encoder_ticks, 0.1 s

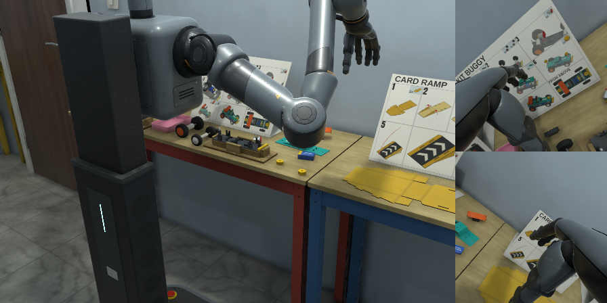R joints -11 61 45 133 74 -98 19, 413 -445 363, 0 0 -100, 100 0 0, 96, tips 17 -13 122, 29 106 123, 6 107 125, -18 107 121. L joints 62 71 -75 141 37 -80 93, 484 109 207, 1 1 -100, -100 -4 -1, 96, tips 17 31 111, 31 -124 111, 6 -125 113, -20 -125 109. Torso joints 694. Base. Camera -785 -938 673, 71 57 -41, 61 -79 -4
1928,2746,2556,3564,2889,934,2265,96,17,-13,122,29,106,123,6,107,125,-18,107,121,2750,2853,1192,3649,2465,1137,3103,96,17,31,111,31,-124,111,6,-125,113,-20,-125,109,694,0,0,2048

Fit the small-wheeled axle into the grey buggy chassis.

1927,2745,2555,3565,2887,935,2264,96,17,-13,122,29,106,124,6,107,125,-18,107,121,2666,2856,1118,3661,2318,1156,3155,96,17,31,110,31,-124,112,6,-125,113,-20,-124,109,695,0,0,2048
